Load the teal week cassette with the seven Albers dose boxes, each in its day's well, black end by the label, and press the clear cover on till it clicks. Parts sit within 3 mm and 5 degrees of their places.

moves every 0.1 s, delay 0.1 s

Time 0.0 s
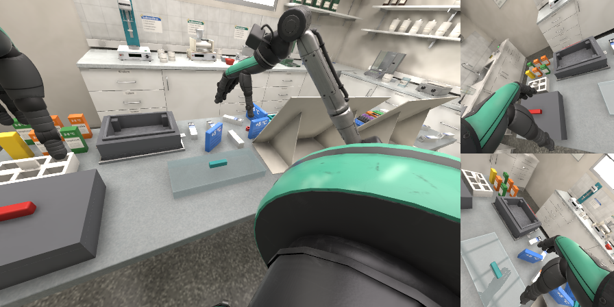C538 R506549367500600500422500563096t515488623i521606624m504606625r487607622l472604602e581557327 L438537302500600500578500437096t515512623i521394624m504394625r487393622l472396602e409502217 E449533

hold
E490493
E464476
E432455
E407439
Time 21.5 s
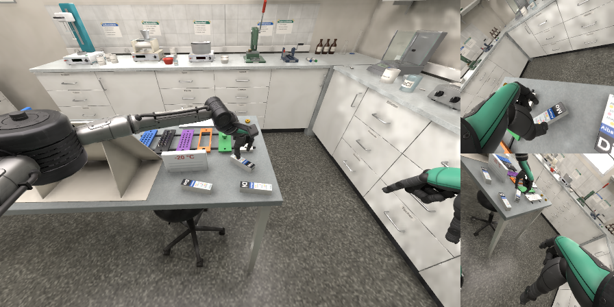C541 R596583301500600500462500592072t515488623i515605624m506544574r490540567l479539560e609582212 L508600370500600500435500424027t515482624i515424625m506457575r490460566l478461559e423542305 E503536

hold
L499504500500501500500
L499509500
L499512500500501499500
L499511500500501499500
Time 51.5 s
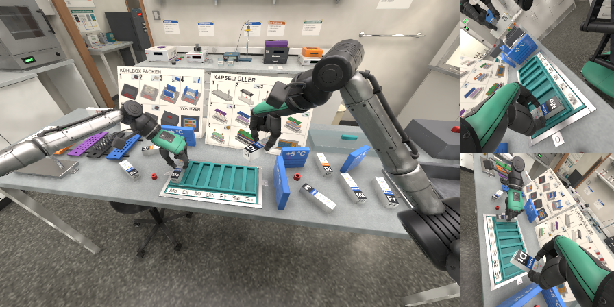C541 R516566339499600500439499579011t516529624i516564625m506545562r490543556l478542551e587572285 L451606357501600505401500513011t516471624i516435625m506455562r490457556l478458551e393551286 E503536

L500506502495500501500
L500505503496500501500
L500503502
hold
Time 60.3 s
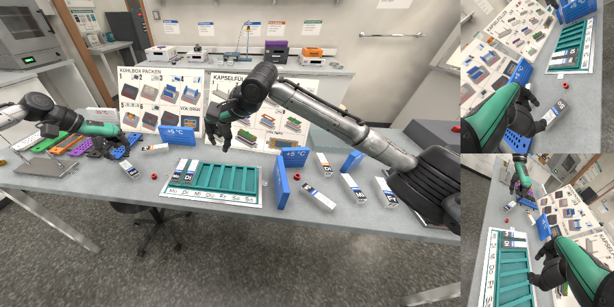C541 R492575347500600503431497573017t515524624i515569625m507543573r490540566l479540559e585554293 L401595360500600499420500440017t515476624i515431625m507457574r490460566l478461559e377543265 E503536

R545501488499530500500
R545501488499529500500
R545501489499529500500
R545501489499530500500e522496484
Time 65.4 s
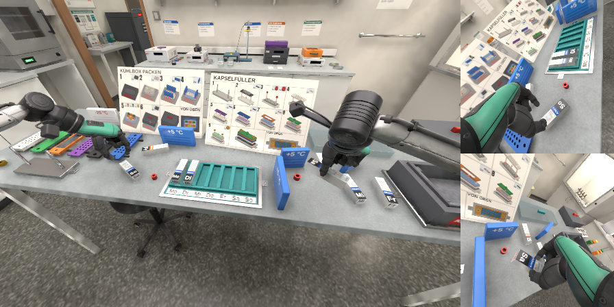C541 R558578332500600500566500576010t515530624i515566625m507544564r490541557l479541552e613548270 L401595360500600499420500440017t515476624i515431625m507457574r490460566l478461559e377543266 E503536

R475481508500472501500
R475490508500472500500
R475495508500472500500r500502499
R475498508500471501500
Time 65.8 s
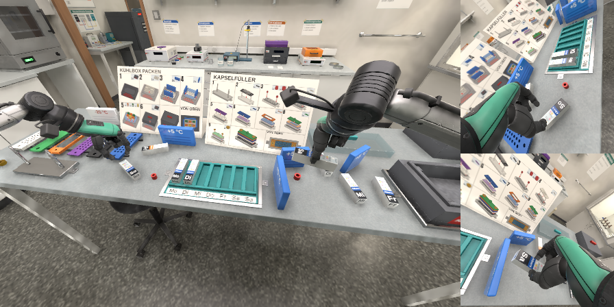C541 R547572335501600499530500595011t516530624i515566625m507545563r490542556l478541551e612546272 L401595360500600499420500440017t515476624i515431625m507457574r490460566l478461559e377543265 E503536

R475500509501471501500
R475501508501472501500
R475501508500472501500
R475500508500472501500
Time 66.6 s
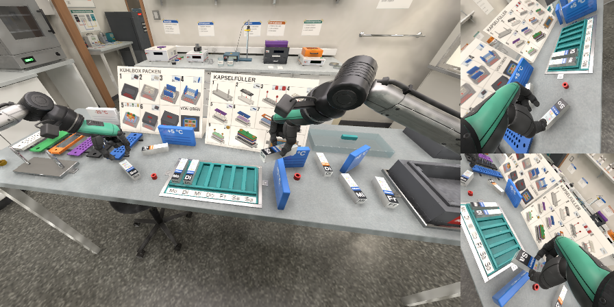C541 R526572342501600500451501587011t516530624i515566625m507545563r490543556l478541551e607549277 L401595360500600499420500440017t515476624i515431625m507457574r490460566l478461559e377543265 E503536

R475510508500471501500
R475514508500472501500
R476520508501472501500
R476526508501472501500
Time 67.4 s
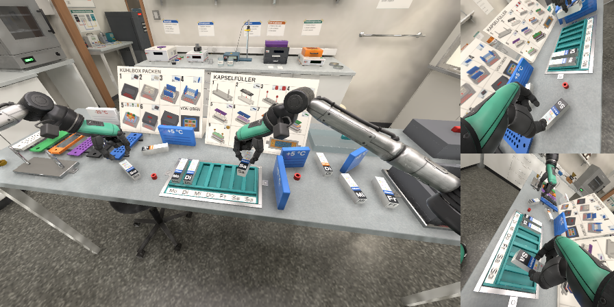C541 R507590348500600500405500531011t516530624i515566625m507545563r490543556l478541551e593558287 L401595360500600499420500440017t515476624i515431625m507457574r490460566l478461559e377543265 E503536

R488528504501486500500
R491521503501489500500
R494514501500493501500
hold
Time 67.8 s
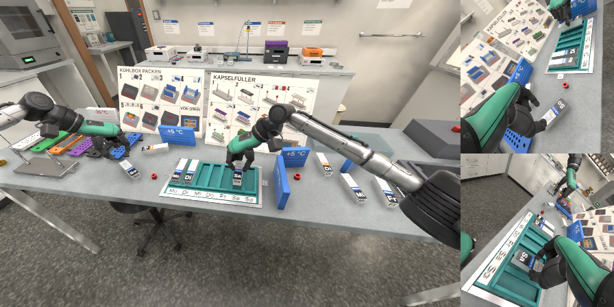C541 R502602349500600500401500511011t516530624i515566625m507545563r490543556l478541551e585563290 L401595360500600499420500440017t515476624i515431625m507457574r490460566l478461559e377543265 E503536

hold
R500499500
hold
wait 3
R501504499506500499500
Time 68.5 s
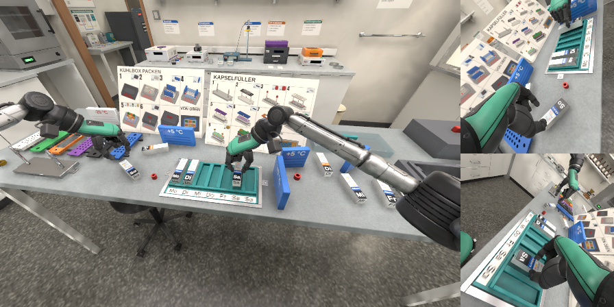C541 R501602349500600500401500511011t516530624i515566625m507545563r490543556l478541551e585563290 L401595360500600499420500440017t515476624i515431625m507457574r490460566l478461559e377543265 E503536

R502508498510500499500
R502509498508500500500
R501508499
R500506498
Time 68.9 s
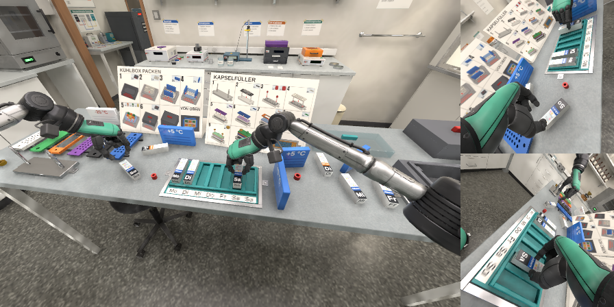C541 R502605349500599510401499511011t516530624i515566625m507545563r490543556l478541551e588565288 L401595360500600499420500440017t515476624i515431625m507457574r490460566l478461559e377543266 E503536

R499504497
R500503498498500500500
R500505500496500501500
R500505502495500501500
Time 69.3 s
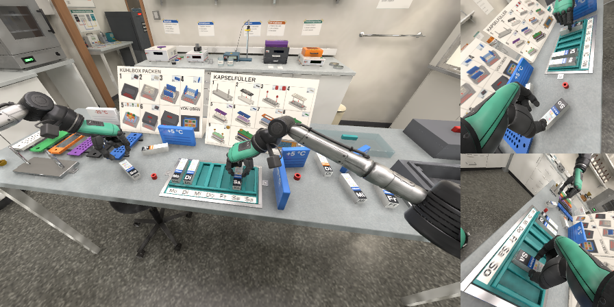C541 R502607348500600509401499511011t516530624i515566625m507545563r490543556l478541551e588565287 L401595360500600499420500440017t515476624i515431625m507457574r490460566l478461559e377543265 E503536

R501505503496500500500
R500503502497500500500
hold
hold
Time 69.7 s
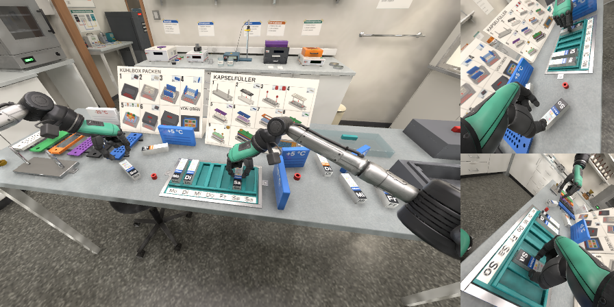C541 R502609349499600503401499511011t516530624i515565625m507545563r490543556l478541551e586566289 L401595360500600499420500440017t515476624i515431625m507457574r490460566l478461559e377543265 E503536

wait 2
Rt500506498i501493498
Rt500501500i500500501
Rt500499500i500501500
Rt500499500i500502500
Rt500498500i500502499
Rt500498500i500502500
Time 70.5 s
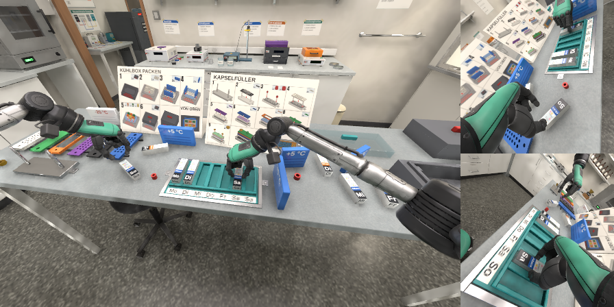C541 R502609349499600503401499511013t515528624i515567626m507545563r490543556l478541551e586566289 L401595360500600499420500440017t515476624i515431625m507457574r490460566l478461559e377543265 E503536

hold
Rt500498500m500499504r500498504l500500502
R500496500t500498500m500499506l500499503
R500490500m500500506r500498507l501498506
R500483500m499500506r500500504
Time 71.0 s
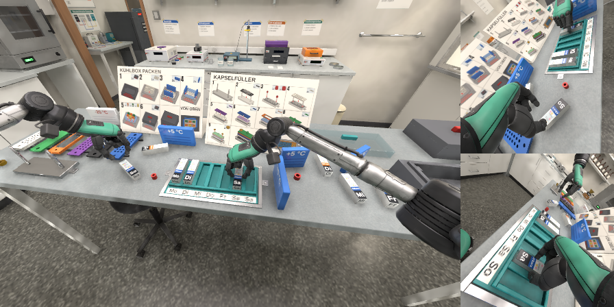C541 R502609349499600503401499511017t515525624i515569626m507544566r490542559l478541553e586566289 L401595360500600499420500440017t515476624i515431625m507457574r490460566l478461559e377543265 E503536

R501479500m499500505r500500504l500500503
R503473499m500499504l500500502
R506463499m500500502r500500502l500500502e506483503
R517459497500499500500
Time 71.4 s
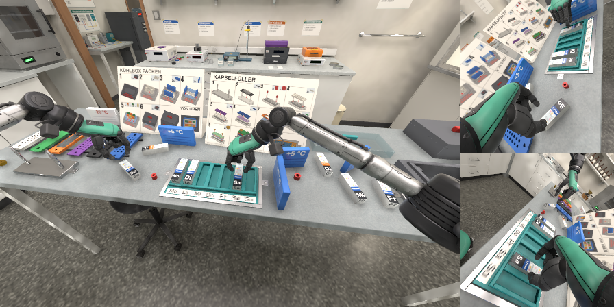C541 R503598349499600503401499511017t515525624i515570626m506543573r490541564l478540558e587561290 L401595360500600499420500440017t515476624i515431625m507457574r490460566l478461559e377543265 E503536

R532462495m500500501r500499501
R545471492500498500500r500499501
R553482491499498500500
R557493491499498500500
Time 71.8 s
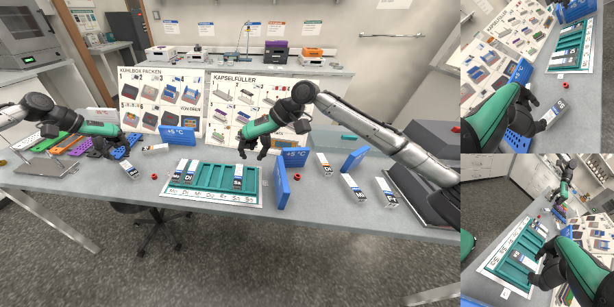C541 R517584347499600504400499509017t515525624i515570626m506543574r490540565l478539559e598556284 L401595360500600499420500440017t515476624i515430625m507457574r490460566l478461559e377543265 E503536

R559498491499498500500
R559500491499497500500e527494474
R559500491e524492475
R558501491499498499500e521493475
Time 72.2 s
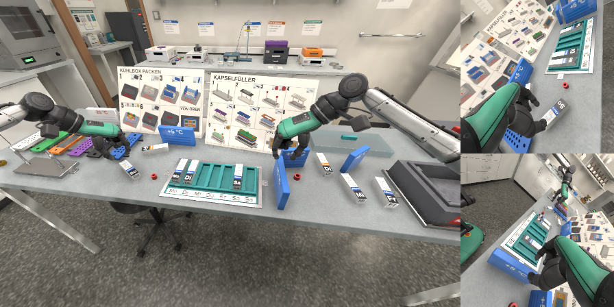C541 R538583344499600503400499506017t515525624i515570626m506543574r490540566l478539559e607555276 L401595360500600499420500440017t515476624i515431625m507457574r490460566l478461559e377543265 E503536

R558503491498497499500e517494477
R558507491
R557511492499498500500
R555518492499498500500
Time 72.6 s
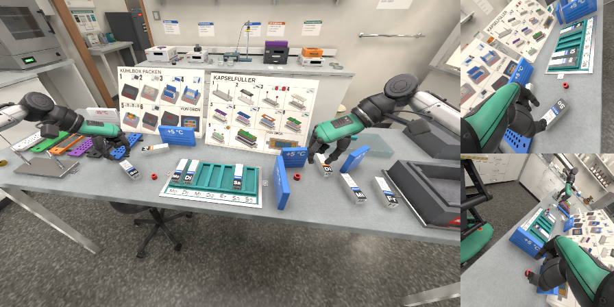C541 R566585341500600502400500503017t515525624i515570626m506543574r490540566l478539559e616552264 L401595360500600499420500440017t515476624i515431625m507457574r490460566l478461559e377543266 E503536

R552524492499498499500
R546526493499498499500
R539526494
R529523495500499499500
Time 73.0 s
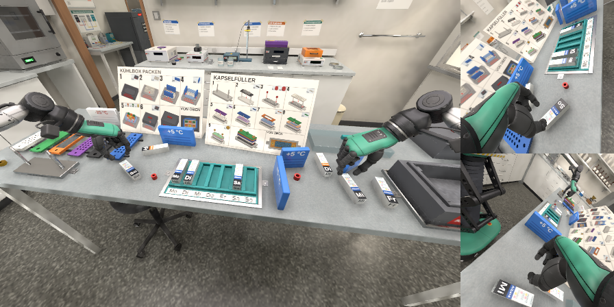C541 R584594338500600501400500500017t515525624i515570626m506543574r490540566l478539559e618553259 L401595360500600499420500440017t515476624i515431625m507457574r490460566l478461559e377543266 E503536

R521518496500499499500
R513511498
R505505499
hold
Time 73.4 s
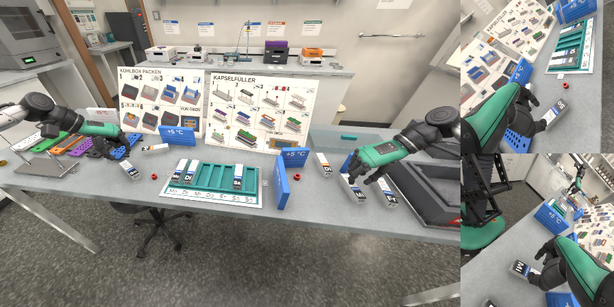C541 R594602337500600501400500499017t515525624i515570626m506543574r490540566l478539559e619554257 L401595360500600499420500440017t515476624i515431625m507457574r490460566l478461559e377543266 E503536

hold
R500500500
hold
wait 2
R501502504500498500500t500494500i500505500
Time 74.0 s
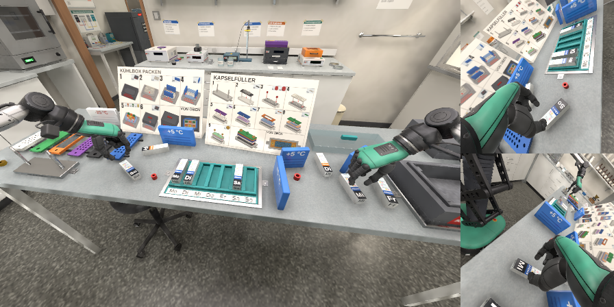C541 R594603337500600501400500499017t515525624i515570626m506543574r490540566l478539559e619554257 L401595360500600499420500440017t515476624i515431625m507457574r490460566l478461559e377543266 E503536

R502506508500497500500i500506500
R502508508500497500500
R502509506
R501509503500499500500
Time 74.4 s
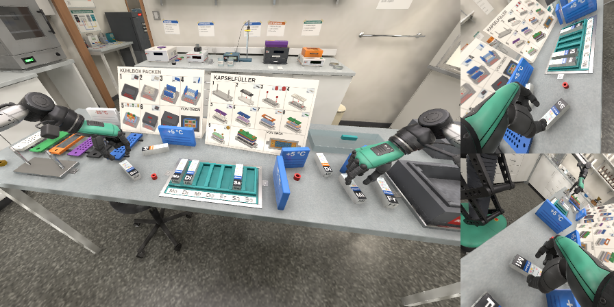C541 R595606339500600500400500495026t515519624i515575626m506543574r490540566l478539559e617556261 L401595360500600499420500440017t515476624i515431625m507457574r490460566l478461559e377543265 E503536

R501510501
R501510500
R500509500499500500500
R500506500e500498502
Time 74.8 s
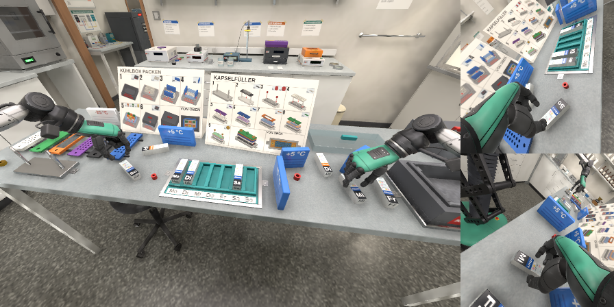C541 R596609340500600500400500495026t515519624i515575626m506543574r490540566l478539559e616557262 L401595360500600499420500440017t515476624i515431625m507457574r490460566l478461559e377543266 E503536

hold
hold
hold
hold
hold
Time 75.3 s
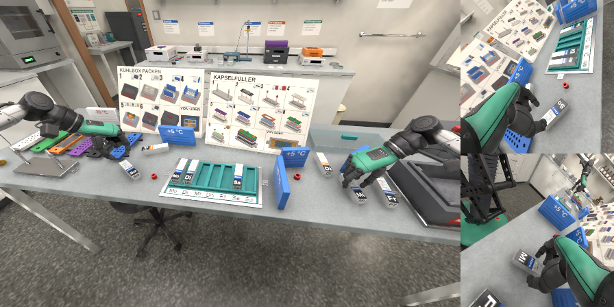C541 R595610340500600500400500494026t515519624i515575626m506543574r490540566l478539559e616556263 L401595360500600499420500440017t515476624i515431625m507457574r490460566l478461559e377543265 E503536

Rt500506500i500494500
Rt500512500i500488500
Rt500509500i500490500
Rt500505499i500495499m500500499
Rt501509497i501491497m500500497r500500498l501500498
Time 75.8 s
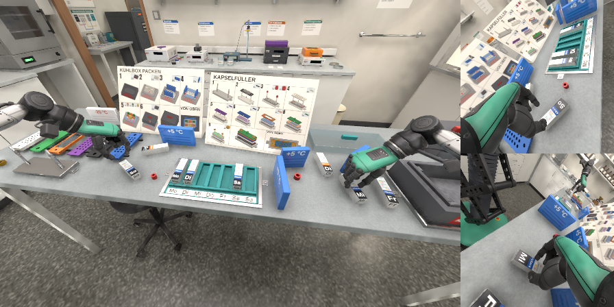C541 R595610340500600499400500494012t515527625i515566626m506543574r490540566l478539559e616556263 L401595360500600499420500440017t515476624i515431625m507457574r490460566l478461559e377543265 E503536

Rt501514496i502486496r500500497
R499495500i502487496m500500497l501500497
R499487500m500500497r500500497
R499476500m500500497r500500497l500500498
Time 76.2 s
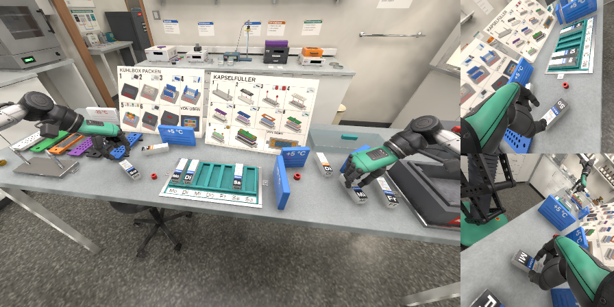C541 R595610340500600499400500494010t515529624i516565625m506543571r490540563l479540557e616556262 L401595360500600499420500440017t515476624i515431625m507457574r490460566l478461559e377543265 E503536

R499466500m500500497l500500498
R494458500m500500497r500500497l500500498
R485452501
R474455503500501500500m500500497r500501497l500501498
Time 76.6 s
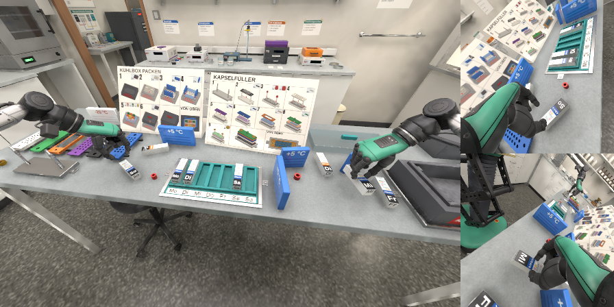C541 R594597340500600500400500494011t515529624i516564625m507544567r490540560l479540554e617553262 L401595360500600499420500440017t515476624i515431625m507457574r490460566l478461559e377543265 E503536

R461464504
R452477505500502501500 L500500500
R447488506499502501500m500501498r499501499l500501498e493499511
R445496507499502500500
